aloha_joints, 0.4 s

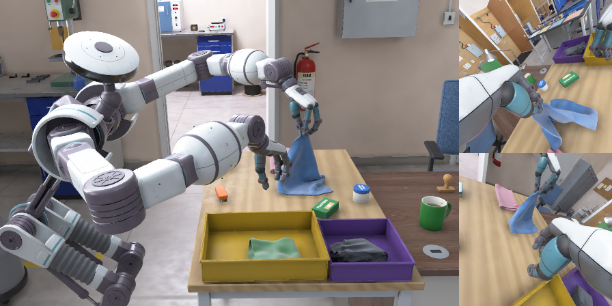R joints 131 64 -87 116 88 -54 11, 717 -185 144, 6 6 -100, 71 70 9, 43, tips 21 27 153, 29 90 155, 6 89 155. L joints 143 44 -98 94 95 -49 11, 860 90 213, 10 -9 -99, -74 66 -13, 0, tips 22 -44 155, 34 -61 154, 6 -68 155. Torso joints 278. Base. Camera 621 -1490 757, -3 93 -37, 100 2 -3
[2.495, 0.762, -1.707, 1.640, 1.655, -0.852, 0.186, 0.00, 0.022, -0.044, 0.155, 0.034, -0.061, 0.154, 0.006, -0.068, 0.155, 2.293, 1.110, -1.522, 2.031, 1.538, -0.944, 0.184, 0.36, 0.021, 0.027, 0.153, 0.029, 0.090, 0.155, 0.006, 0.089, 0.155, 0.278, 0.000, 0.000, 0.000]

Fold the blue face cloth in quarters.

[2.435, 0.710, -1.689, 1.523, 1.735, -0.852, 0.010, 0.00, 0.025, -0.079, 0.141, 0.028, -0.044, 0.147, 0.007, -0.058, 0.150, 2.289, 1.111, -1.524, 2.031, 1.536, -0.940, 0.183, 0.36, 0.021, 0.027, 0.153, 0.029, 0.090, 0.155, 0.006, 0.089, 0.154, 0.280, 0.000, 0.000, 0.000]
